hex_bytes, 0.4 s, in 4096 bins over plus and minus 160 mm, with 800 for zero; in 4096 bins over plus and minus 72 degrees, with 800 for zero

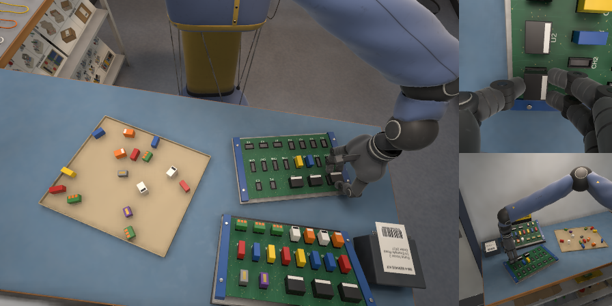R 361 598 228, 1 100 2, -9 -2 100, 24, tips 0 -23 176, 15 23 178, -15 23 178. Camera 657, 8 90 43, 100 -9 0

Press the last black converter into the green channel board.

80B8078F8800800800F06800800800800800800800800800
